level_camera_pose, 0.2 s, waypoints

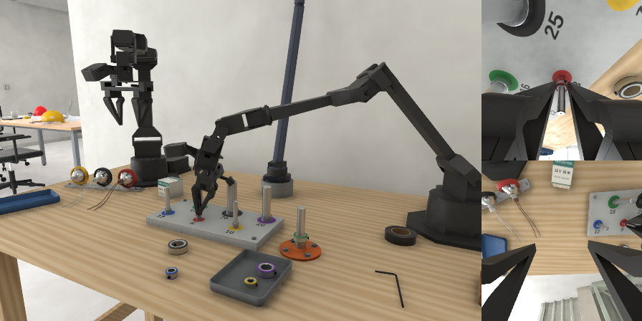R -289 86 863, -2 100 0, 88 2 -48, 66. L -100 279 741, -30 95 2, -6 0 -100, 16. Camera 326, 0 22 98, 100 1 0
R428521466498600500588502452066 L475570435470595502494500400016

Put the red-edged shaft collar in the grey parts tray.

L475570435470595502494500400010
